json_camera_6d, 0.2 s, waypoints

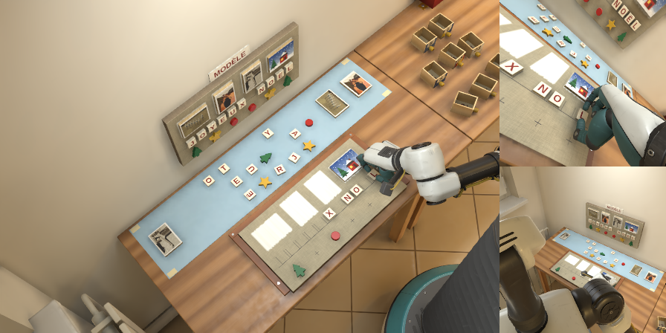R 320 22 1414, 8 47 88, -68 -62 39, 10, tips 18 30 107, 18 65 108, 6 45 62, -10 42 56, -22 42 51. Base. Camera 1298, -8 -47 -88
{"arm": {"position": [0.320, 0.022, 1.414], "rotation": [-0.730, 0.629, -0.269, -0.679, -0.619, 0.395], "gripper": 0.010, "thumb": [0.018, 0.030, 0.107], "index": [0.018, 0.065, 0.108], "middle": [0.006, 0.045, 0.062], "ring": [-0.010, 0.042, 0.056], "little": [-0.022, 0.042, 0.051]}, "base": [0.000, 0.000, 0.000]}

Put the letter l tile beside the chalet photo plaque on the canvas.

{"arm": {"position": [0.319, 0.022, 1.414], "rotation": [-0.730, 0.629, -0.269, -0.679, -0.620, 0.394], "gripper": 0.017, "thumb": [0.017, 0.025, 0.107], "index": [0.018, 0.069, 0.108], "middle": [0.006, 0.045, 0.062], "ring": [-0.010, 0.041, 0.057], "little": [-0.021, 0.041, 0.051]}, "base": [0.000, 0.000, 0.000]}
